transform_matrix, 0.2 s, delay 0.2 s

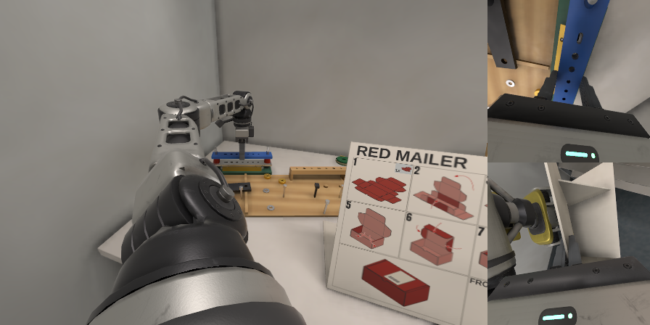R 242 -111 174, -46 35 -81, 87 0 -49, 3. L 247 724 81, 0 0 -100, 29 96 1, 42. Base. Head 74 29. Camera 66 87 406, 25 84 -48, 96 -28 0
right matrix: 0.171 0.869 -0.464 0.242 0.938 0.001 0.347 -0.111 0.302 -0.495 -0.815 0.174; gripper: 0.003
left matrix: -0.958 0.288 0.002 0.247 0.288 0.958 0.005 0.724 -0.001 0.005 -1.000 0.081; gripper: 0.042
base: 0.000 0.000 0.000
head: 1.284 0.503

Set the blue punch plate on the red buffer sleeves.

right matrix: 0.173 0.866 -0.470 0.242 0.938 0.001 0.347 -0.111 0.301 -0.501 -0.812 0.175; gripper: 0.000
left matrix: -0.958 0.288 -0.006 0.246 0.288 0.958 0.007 0.724 0.008 0.005 -1.000 0.080; gripper: 0.054
